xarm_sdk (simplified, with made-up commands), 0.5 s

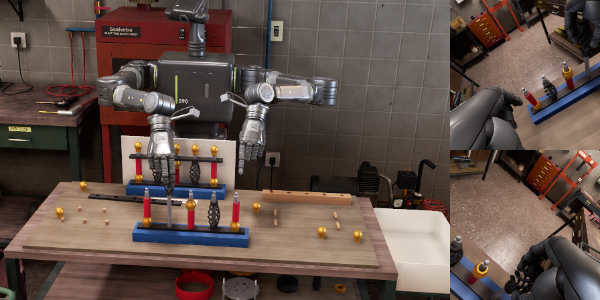R 677 2 1083, 4 6 -100, 98 17 5, 28, tips 15 22 124, 23 65 126, 6 65 126, -10 43 56, -22 42 51. L 554 206 1093, 0 -14 -99, -100 0 0, 71, tips 15 13 123, 15 -104 124, 6 -43 75, -10 -40 66, -21 -39 59. Base. Camera 2193 250 1755, -93 -6 -35, -7 100 3
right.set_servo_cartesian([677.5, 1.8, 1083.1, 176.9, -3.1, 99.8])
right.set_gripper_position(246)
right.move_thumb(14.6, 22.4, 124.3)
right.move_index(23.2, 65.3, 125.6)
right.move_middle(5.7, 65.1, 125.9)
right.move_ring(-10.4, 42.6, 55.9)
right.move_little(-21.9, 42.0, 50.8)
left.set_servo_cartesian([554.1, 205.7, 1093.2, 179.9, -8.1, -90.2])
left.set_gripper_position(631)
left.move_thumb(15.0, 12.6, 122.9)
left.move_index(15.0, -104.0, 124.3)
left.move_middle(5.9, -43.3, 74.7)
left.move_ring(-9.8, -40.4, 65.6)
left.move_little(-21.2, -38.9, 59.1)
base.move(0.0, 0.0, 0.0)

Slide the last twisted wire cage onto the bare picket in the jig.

right.set_servo_cartesian([676.6, 1.9, 1020.1, 176.8, -3.2, 99.9])
right.set_gripper_position(115)
right.move_thumb(15.1, 35.0, 121.6)
right.move_index(22.8, 59.9, 124.5)
right.move_middle(5.6, 58.9, 123.8)
right.move_ring(-10.1, 42.5, 56.0)
right.move_little(-21.6, 41.9, 50.8)
left.set_servo_cartesian([554.1, 205.7, 1093.2, 179.9, -8.0, -90.2])
left.move_thumb(15.3, 11.9, 123.5)
left.move_index(14.9, -105.3, 123.7)
left.move_middle(6.0, -43.2, 74.7)
left.move_ring(-9.9, -40.4, 65.4)
left.move_little(-20.9, -39.0, 59.2)
base.move(0.0, 0.1, 0.0)
